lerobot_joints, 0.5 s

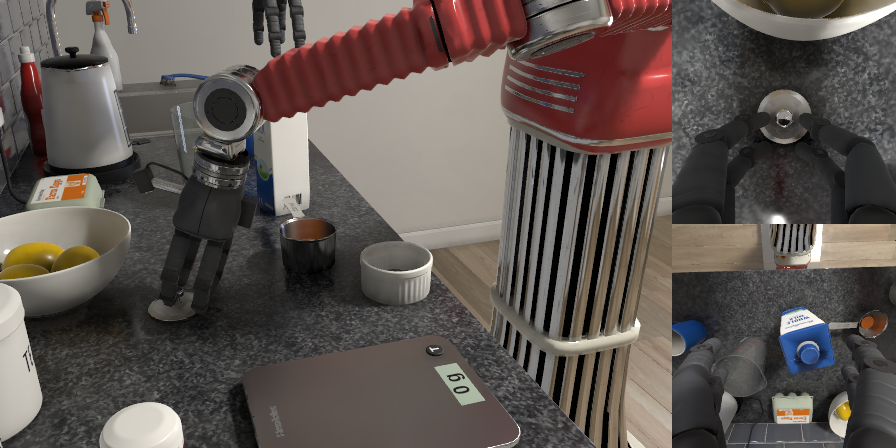R joints 110 21 -91 81 106 -98 -29, 539 -74 265, 0 0 -100, 0 100 0, 126, tips 18 -74 147, 18 74 147, -18 74 147, -18 -74 147. L joints 95 26 -118 54 -73 53 -86, 723 253 26, 28 -10 -95, -34 -94 0, 29, tips 18 23 146, 18 -22 147, -18 -21 146, -18 21 146. Torso joints 491. Camera 738 942 397, -25 -88 -40, -96 28 -2
{"right_j1.pos": 109.5, "right_j2.pos": 21.0, "right_j3.pos": -91.3, "right_j4.pos": 80.7, "right_j5.pos": 105.6, "right_j6.pos": -97.6, "right_j7.pos": -29.4, "right_grip.pos": 100, "right_thumb_x.pos": 18.4, "right_thumb_y.pos": -73.8, "right_thumb_z.pos": 146.7, "right_index_x.pos": 18.4, "right_index_y.pos": 73.6, "right_index_z.pos": 146.7, "right_middle_x.pos": -18.4, "right_middle_y.pos": 73.6, "right_middle_z.pos": 146.7, "right_ring_x.pos": -18.4, "right_ring_y.pos": -73.6, "right_ring_z.pos": 146.7, "left_j1.pos": 94.9, "left_j2.pos": 26.2, "left_j3.pos": -117.9, "left_j4.pos": 53.6, "left_j5.pos": -72.7, "left_j6.pos": 53.1, "left_j7.pos": -86.0, "left_grip.pos": 23, "left_thumb_x.pos": 18.5, "left_thumb_y.pos": 22.8, "left_thumb_z.pos": 146.4, "left_index_x.pos": 18.4, "left_index_y.pos": -22.1, "left_index_z.pos": 146.7, "left_middle_x.pos": -18.4, "left_middle_y.pos": -21.4, "left_middle_z.pos": 146.3, "left_ring_x.pos": -18.4, "left_ring_y.pos": 20.9, "left_ring_z.pos": 146.3, "t1.pos": 490.5}

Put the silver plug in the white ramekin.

{"right_j1.pos": 109.5, "right_j2.pos": 21.0, "right_j3.pos": -91.3, "right_j4.pos": 80.7, "right_j5.pos": 105.5, "right_j6.pos": -97.6, "right_j7.pos": -29.4, "right_grip.pos": 100, "right_thumb_x.pos": 18.4, "right_thumb_y.pos": -73.8, "right_thumb_z.pos": 146.7, "right_index_x.pos": 18.4, "right_index_y.pos": 73.6, "right_index_z.pos": 146.7, "right_middle_x.pos": -18.4, "right_middle_y.pos": 73.6, "right_middle_z.pos": 146.7, "right_ring_x.pos": -18.4, "right_ring_y.pos": -73.6, "right_ring_z.pos": 146.7, "left_j1.pos": 95.9, "left_j2.pos": 28.9, "left_j3.pos": -119.4, "left_j4.pos": 58.9, "left_j5.pos": -76.0, "left_j6.pos": 40.3, "left_j7.pos": -81.8, "left_grip.pos": 22, "left_thumb_x.pos": 18.5, "left_thumb_y.pos": 21.6, "left_thumb_z.pos": 146.4, "left_index_x.pos": 18.4, "left_index_y.pos": -21.4, "left_index_z.pos": 146.7, "left_middle_x.pos": -18.4, "left_middle_y.pos": -21.7, "left_middle_z.pos": 146.3, "left_ring_x.pos": -18.4, "left_ring_y.pos": 21.3, "left_ring_z.pos": 146.3, "t1.pos": 491.1}
